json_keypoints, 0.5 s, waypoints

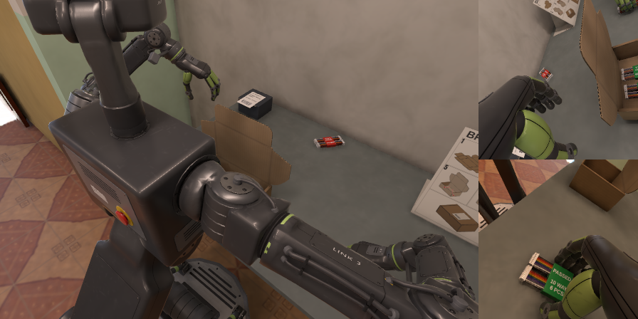R 254 -450 19, -16 0 -99, -2 100 0, 61, tips 15 9 124, 21 86 126, 4 84 125, -13 85 122, -27 84 111. L 391 192 266, 4 -8 -100, -48 87 -9, 62, tips 15 -8 125, 21 -85 126, 4 -85 125, -13 -86 122, -27 -88 109. Base. Camera -176 -403 759, 57 44 -70, 61 -79 0
{"right": {"points": [273.2, -450.1, 137.8, 254.6, -490.6, 19.3, 253.3, -409.7, 19.5], "thumb": [14.9, 9.1, 124.4], "index": [21.5, 85.7, 125.7], "middle": [4.0, 84.3, 125.1], "ring": [-12.8, 84.7, 121.6], "little": [-26.9, 84.3, 110.5]}, "left": {"points": [385.5, 201.4, 385.8, 370.8, 227.8, 262.6, 410.5, 156.7, 269.8], "thumb": [14.7, -8.3, 124.7], "index": [20.9, -84.9, 125.5], "middle": [4.2, -85.1, 125.4], "ring": [-12.6, -85.8, 121.7], "little": [-27.4, -88.0, 109.3]}, "base": [0.0, 0.0, 0.000]}

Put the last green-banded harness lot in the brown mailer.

{"right": {"points": [273.2, -450.1, 138.0, 254.6, -483.3, 19.4, 253.6, -417.1, 19.6], "thumb": [15.0, 16.5, 124.4], "index": [21.4, 77.4, 125.7], "middle": [4.0, 75.1, 125.2], "ring": [-12.7, 75.3, 121.7], "little": [-27.6, 90.7, 108.9]}, "left": {"points": [385.3, 201.6, 385.8, 370.7, 227.8, 262.6, 410.3, 156.7, 269.9], "index": [20.9, -85.7, 125.5], "middle": [4.2, -84.9, 125.4], "ring": [-12.6, -86.3, 121.7], "little": [-27.5, -88.3, 109.3]}, "base": [-0.2, 0.0, 0.000]}
